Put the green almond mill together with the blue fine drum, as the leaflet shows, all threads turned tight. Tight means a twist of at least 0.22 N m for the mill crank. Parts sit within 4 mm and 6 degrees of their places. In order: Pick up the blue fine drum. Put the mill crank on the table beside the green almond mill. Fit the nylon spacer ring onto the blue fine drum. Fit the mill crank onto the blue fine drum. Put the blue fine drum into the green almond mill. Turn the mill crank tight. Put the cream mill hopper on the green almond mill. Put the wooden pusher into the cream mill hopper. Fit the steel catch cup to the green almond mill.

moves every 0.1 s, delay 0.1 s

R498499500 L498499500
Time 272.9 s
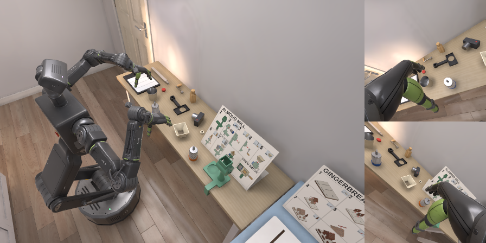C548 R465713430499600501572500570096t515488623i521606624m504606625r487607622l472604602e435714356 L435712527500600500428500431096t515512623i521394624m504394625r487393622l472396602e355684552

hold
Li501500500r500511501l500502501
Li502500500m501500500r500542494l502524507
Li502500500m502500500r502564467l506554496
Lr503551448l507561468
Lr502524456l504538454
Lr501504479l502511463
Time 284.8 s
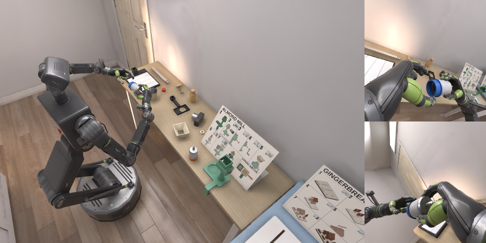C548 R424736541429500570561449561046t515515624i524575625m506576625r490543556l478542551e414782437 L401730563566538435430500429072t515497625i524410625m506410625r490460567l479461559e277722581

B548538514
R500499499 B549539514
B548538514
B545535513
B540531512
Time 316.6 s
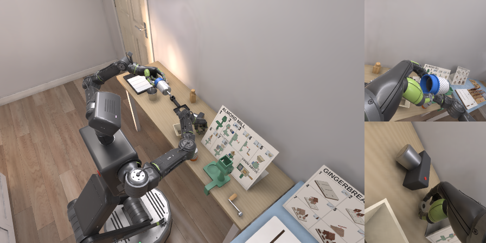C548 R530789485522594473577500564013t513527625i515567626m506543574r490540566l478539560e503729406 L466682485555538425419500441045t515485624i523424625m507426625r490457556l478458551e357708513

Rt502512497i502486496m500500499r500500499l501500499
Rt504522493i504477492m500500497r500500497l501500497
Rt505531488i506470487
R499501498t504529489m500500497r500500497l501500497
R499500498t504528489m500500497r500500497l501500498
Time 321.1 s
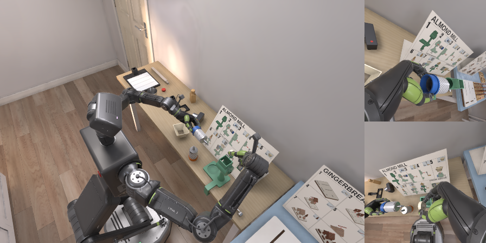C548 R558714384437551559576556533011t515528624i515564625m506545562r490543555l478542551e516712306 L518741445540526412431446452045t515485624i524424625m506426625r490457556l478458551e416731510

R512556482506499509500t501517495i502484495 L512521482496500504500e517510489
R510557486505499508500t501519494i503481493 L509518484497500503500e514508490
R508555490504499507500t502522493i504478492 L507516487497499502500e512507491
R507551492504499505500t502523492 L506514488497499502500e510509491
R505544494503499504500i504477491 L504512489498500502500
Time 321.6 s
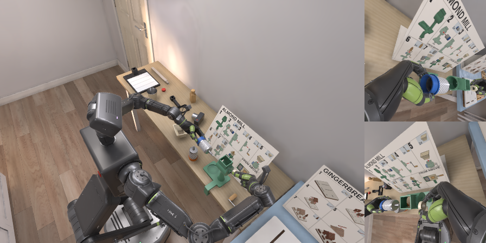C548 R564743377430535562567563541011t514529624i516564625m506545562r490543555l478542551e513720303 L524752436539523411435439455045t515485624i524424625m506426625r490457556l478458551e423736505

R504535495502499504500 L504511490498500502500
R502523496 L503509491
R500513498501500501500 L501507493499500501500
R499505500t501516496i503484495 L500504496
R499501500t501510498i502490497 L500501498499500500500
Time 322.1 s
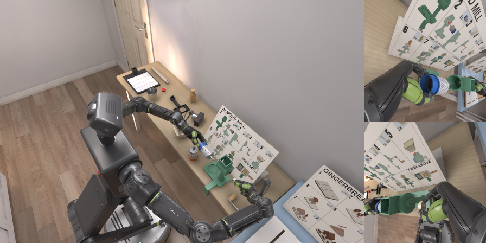C548 R566755375428530563564564543011t514529624i515564625m506545562r490543555l478542551e514724306 L526757432538522410437436457045t515485624i524424625m506426625r490457556l478458551e426740502

hold
hold
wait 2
R498498501
R497498502 L498499501
L498499502
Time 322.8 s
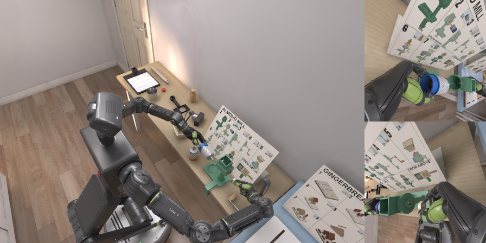C548 R566755376428530563564564543012t514528624i516564625m506545562r490543555l478542551e514724306 L527757432538522410437436457045t515485624i524424625m506426625r490457556l478458551e426740501

hold
L498498501
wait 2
L499498500
R499498501 L500497501499499499500
L502496501498498499500
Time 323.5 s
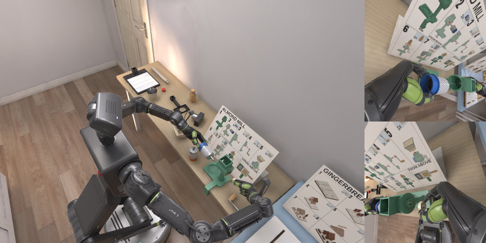C548 R566755376428530563564564543012t514528624i516564625m506545562r490543555l478542551e514724306 L527756432539521410437436457045t515485624i524424625m506426625r490457556l478458551e426740502

R500497500 L504495502498498499500
R501497500 L506495500498498499500
R502496500 L507496497498498498500
R502496501 L507497492
R503495500 L507498489
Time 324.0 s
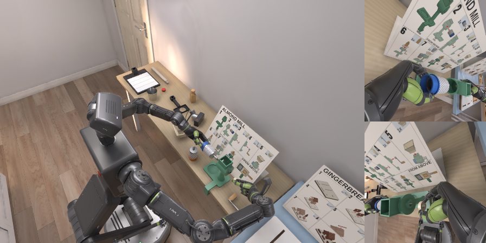C548 R567754376428530563564564543012t514528624i516564625m506545562r490543555l478542551e515725307 L531755431542518411437436457045t515485624i524424625m506426625r490457556l478458551e428741500

R503495500 L507498488
R502496500 L507498489
R501497501 L506498490
R501497501 L505499491
L503499493e508497495
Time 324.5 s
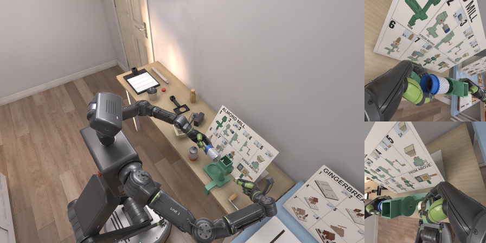C548 R569753376428530563564564543012t514528624i516564625m506545562r490543555l478542551e516725309 L535755425542518411437436457045t515485624i524424625m506426625r490457556l478458551e433742495

R499498500 L501499496
L500498498
hold
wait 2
L499498500500500500500
L500498499
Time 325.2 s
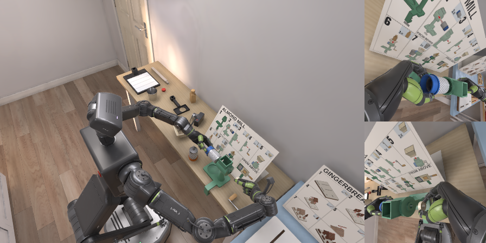C548 R569753376428530563564564543012t514528624i516564625m506545562r490543555l478542551e517724309 L536755424542518411437436457045t515485624i524424625m506426625r490457556l478458551e435741494

L501499498
L503499495
L504498492
L506498488
L509498486t504466491m499514496
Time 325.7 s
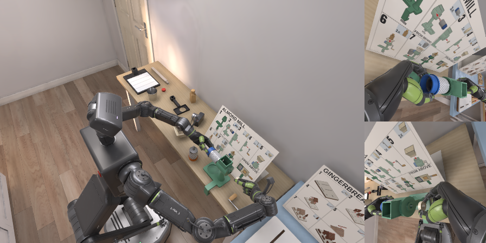C548 R570753376428530563564564543012t514528624i516564625m506545562r490543555l478542551e517724309 L538755421542518411437435457045t515485624i524424625m506426625r490457556l478458551e438741492

L510499484
R499498500501500501500 L511499483
L510499483
R498498501500500500500 L509498485
L507498488
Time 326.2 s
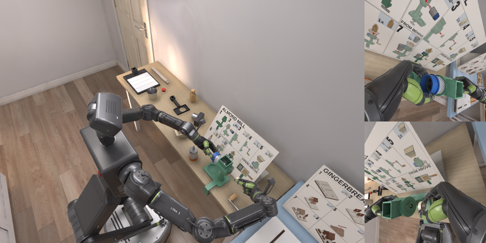C548 R570753376428529563563564543012t514528624i516564625m506545562r490543555l478542551e517725310 L544755412542518411437435457045t515485624i523424625m506426625r490457556l478458551e445741484

L505498491e510495491
L503498494
L501498497
Rt501512497 L499499499
hold
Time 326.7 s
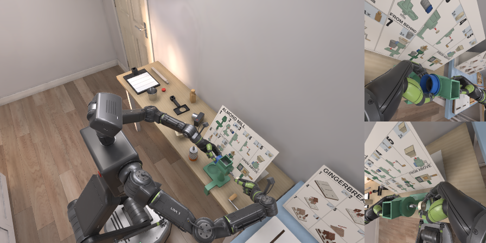C548 R569753376428529563563564543011t514528624i516564625m506545562r490543555l478542551e517725309 L547755409542518411437435457045t515485624i523424625m506426625r490457556l478458551e447740481

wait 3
R497499502t501513497i501489497
R496499504
R494499508
R491498511t501512497
R490498512 L499499500
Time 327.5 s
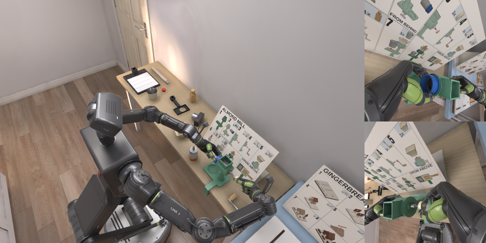C548 R568753379428529563563564543011t514529624i515564626m506545562r490543555l478542551e516725309 L547755408542518411437435457045t516485624i523424625m506426625r490457556l478458551e447740481

R490498512500500499500
R491499511
R492499510
R494498507t501511497i502489497
R496498504
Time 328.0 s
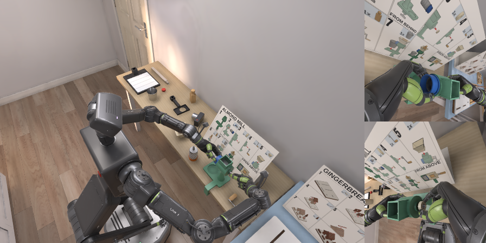C548 R564753384428529563563564543011t514529624i515564626m506545562r490543555l478542551e515725307 L547755409542518411437435457045t516485624i523424625m506426625r490457556l478458551e447740481

Rt500511497
Lt502466491i499518496m500514497
hold
Rt501511497
Rt501508498i501492498
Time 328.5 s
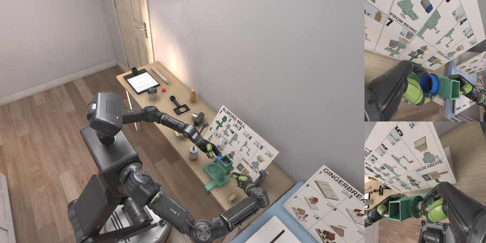C548 R563753385428529563564564543011t514528624i515564626m506545562r490543555l478542551e515725307 L547755409542518411437435457045t515485624i524424625m506426626r490457556l478458551e447740481

Rt500503499i500497499
Rt500499500i500501500
Rt500497500i500503500
Rt500495500i500505500
Rt501491500i500510500m500499505r500499504l500498504
Rt501493500i500507500m500499506l500499503
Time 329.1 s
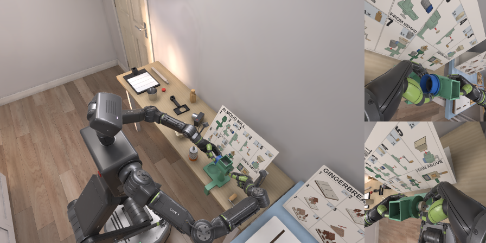C548 R563753385428529563564564543020t514523624i515571626m506544563r490542556l478541551e515725307 L547755409542518411437435457045t514485624i524424625m506426626r490457556l478458551e447740481

Rt501496500m500501507r500498507l501498506 Lt505467491m500514496
Rm500500506r500499503l501499503
Rt501500500m500500505r500500502l500500502
Rm500499504r500500502l500500502
R501498499
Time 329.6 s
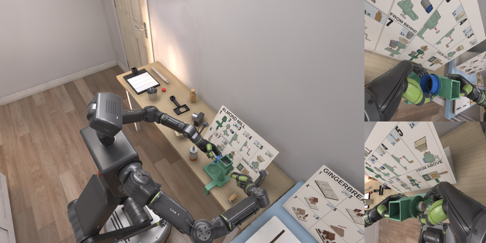C548 R563753385428529563564564543026t515519624i515575626m506544573r490541562l478540557e515725307 L547755409542518411437435457045t515485624i524424625m506426626r490457556l478458551e447740481

R504496496r500500502
R509494491r500500502l500500502
R515492486
R516491485l501500501
R513492487r500500501
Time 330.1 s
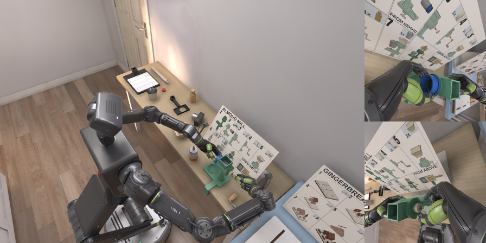C548 R570750379428529563564564543025t515519624i515575626m506543574r490541565l478539559e518725311 L547755409542518411437435457045t515485624i524424625m506426626r490457556l478458551e447740481

R507494492
R503496497
hold
R499499500
hold
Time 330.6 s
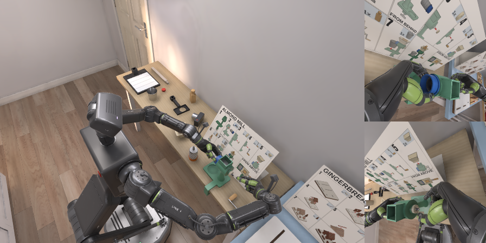C548 R573749377428529563564564543025t515519624i515575626m506543574r490541566l479539559e519724313 L547755409542518411437435457045t515485624i524424625m506426626r490457556l478458551e447740481

hold
R496503499501497500500t500499500i500502500
R492509497502493499500
R486519494504487497500i500501500
R482527491506482495500t500499500
R479529489507478492500
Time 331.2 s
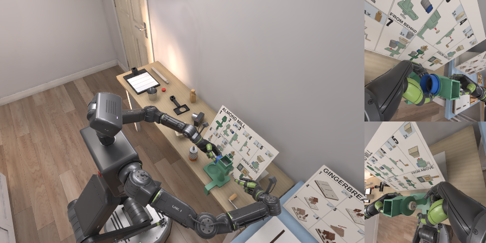C548 R569756375421529553559560555027t515518624i515576626m506543574r490541566l479539559e519728316 L547755409542518411437435457045t515485624i524424625m506426626r490457556l478458551e447740481

R479526487507476489500
R480522484506475486500
R482517484504475484500
R485510484503475482500
R489505485502475480500
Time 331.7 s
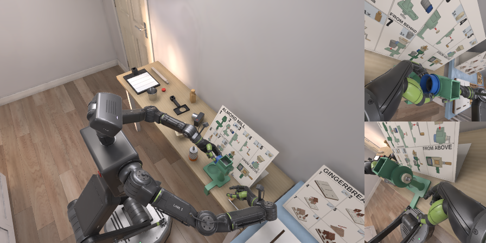C548 R559769366413546519540540582027t515518624i515576626m506543574r490541566l479539559e519731318 L547755409542518411437435457045t515485624i524424625m506426626r490457556l478458551e447740481

R493501488502476479500
R496497491502476479500e500490493
R499494494503475479500
R502493498505475480500
R503493501507475481500
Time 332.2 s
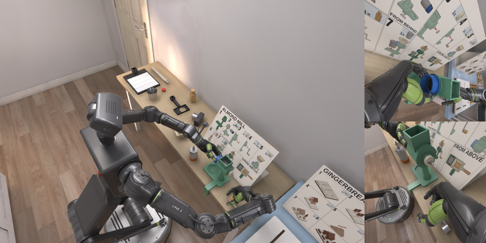C548 R558771359437577487511525596027t515518624i515576626m506543574r490541566l479539559e519727314 L547755409542518411437435457045t515485624i524424625m506426626r490457556l478458551e447740481

R504492504508475481500
R506492506509475482500
R506493508511476484500
R506494510512476485500
R506495510513478485500
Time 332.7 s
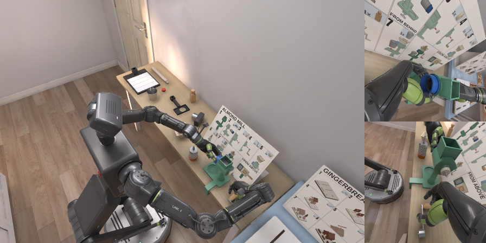C548 R563768362475595482472511596027t515518624i515576626m506543574r490541566l479539559e519726315 L547755409542518411437435457045t515485624i524424625m506426626r490457556l478458551e447740481

R506495510513481487500
R505496508511484490500
R503497506508488493500
R501498504506492495500
R500498502
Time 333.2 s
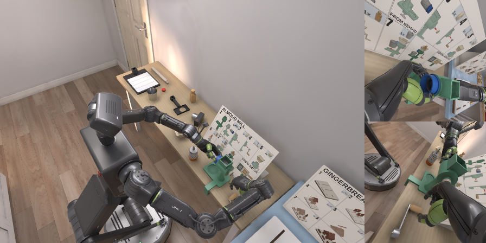C548 R567767367498600498446501584027t515518624i515576626m506543574r490541566l479539559e519727315 L547755409542518411437435457045t515485624i524424625m506426626r490457556l478458551e447740481

R499499501501498499500
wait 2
R499498500
hold
R499499500
R498503500
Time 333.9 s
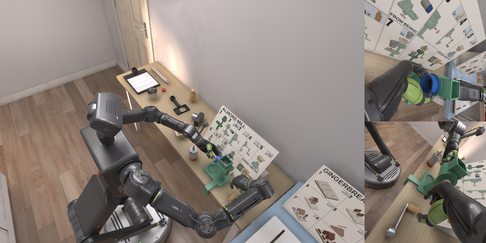C548 R567767367500600499444500583027t515518624i515576626m506543574r490541566l479539559e519727315 L547755409542518411437435457045t515485624i524424625m506426626r490457556l478458551e447740481

R497508501
R497517502501499500500
R497525503501498500500
R497529502e499507503
R498529501
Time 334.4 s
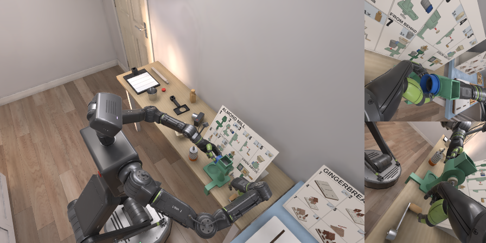C548 R567776368500600500442500582027t515518624i515576626m506543574r490541566l479539559e519730316 L547755409542518411437435457045t515485624i524424625m506426626r490457556l478458551e447740481

R499524500
R498518501
R498511501
R499505500 Lt504466491i497519495
R499501500
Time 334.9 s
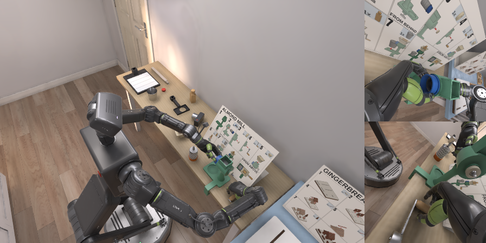C548 R566787368500600500443499582027t515518624i515576626m506543574r490541566l479539559e518733317 L547755409542518411437435457045t515485624i524424625m506426626r490457556l478458551e447740481

hold
hold
hold
Rt500512500i500487500
hold
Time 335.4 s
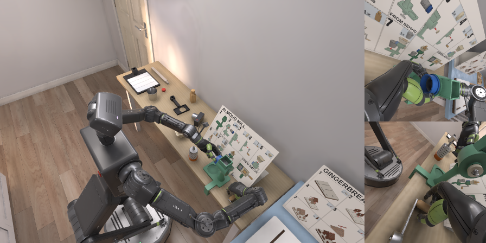C548 R566787368500600500443500582027t515518624i515576626m506543574r490541566l479539559e518733317 L547755409542518411437435457045t516485624i523424625m506426626r490457556l478458551e447740481

Rt500512500i500486500
Rt500510500
Rt501503499i501494498
Rt502515495i503482493m500500498r500500498l500500498
Rt503525489i505472487m500500497r500500497
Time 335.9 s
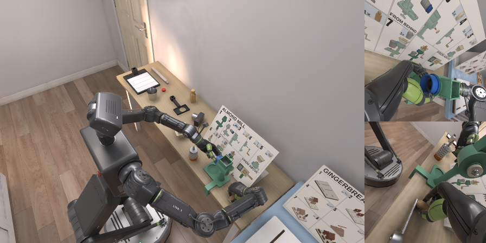C548 R566787368500600500443500582009t515529625i515563626m507544574r490541566l479539559e518733317 L547755409542518411437435457045t516485624i523424625m506426626r490457556l478458551e447740481

Rt503530487i505471486l500500497
R499497500t503531487i505470486m500500497r500500497
R499494500m500500497r500500497l501501498
R498485500m500500497l501501498
R498474499m500500497r500500497l501501498 Lt503467491m500515495
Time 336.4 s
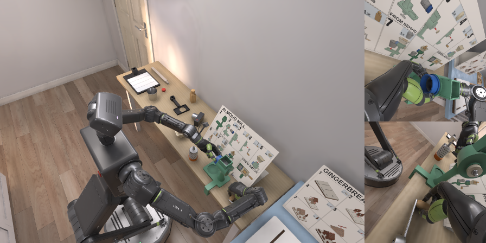C548 R566786368500600500443500582007t514531624i517561625m507544569r490541561l479540556e518733317 L547755409542518411437435457045t516485624i523424625m506426626r490457556l478458551e447740481

R498461495500502498500
R496450491500506497500t505530487i505469485m500500497r500501497l500500498
R494443487501510497500
R494442485502513496500m500500497r500501498l500500498
R495443485503516493500
